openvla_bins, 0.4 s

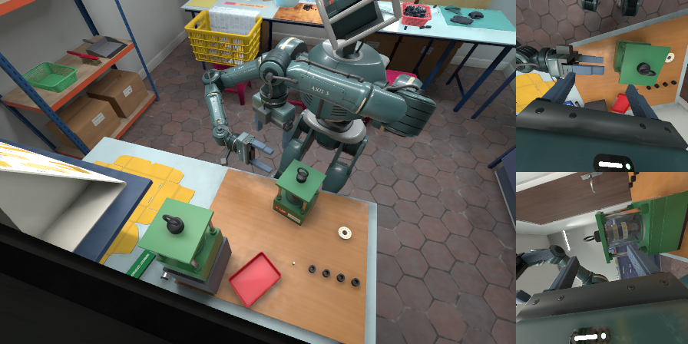R 36 -37 787, 81 47 -34, 1 58 81, 88. L 41 -109 683, 1 59 81, 71 57 -42, 92. Base. Camera 816, -1 -59 -81

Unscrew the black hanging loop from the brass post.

133 132 127 127 129 129 73 144 140 124 129 163 176 79 128 128 128
